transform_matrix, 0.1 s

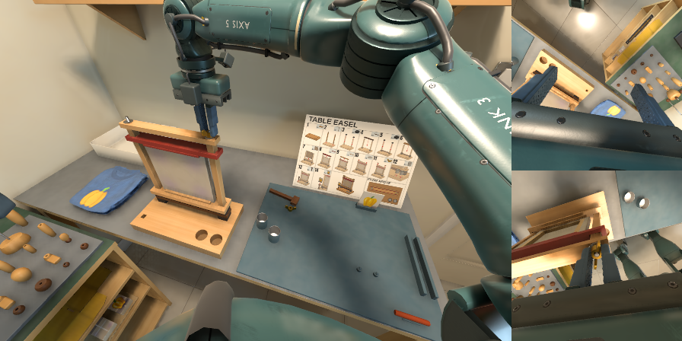R 533 25 378, 1 0 -100, -51 -86 0, 15. L 290 300 440, 0 0 -100, 0 100 0, 110. Base. Camera 112 -15 607, 74 -13 -66, -17 -99 0
right matrix: 0.859 -0.511 0.006 0.533 -0.511 -0.859 -0.001 0.025 0.006 -0.002 -1.000 0.378; gripper: 0.015
left matrix: -1.000 -0.001 0.000 0.290 -0.001 1.000 0.000 0.300 0.000 0.000 -1.000 0.440; gripper: 0.110
base: 0.000 0.000 0.000

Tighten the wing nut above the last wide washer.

right matrix: 0.548 -0.836 0.009 0.534 -0.836 -0.548 0.005 0.026 0.001 -0.010 -1.000 0.378; gripper: 0.000
left matrix: -1.000 -0.001 0.000 0.290 -0.001 1.000 -0.001 0.300 0.000 -0.001 -1.000 0.440
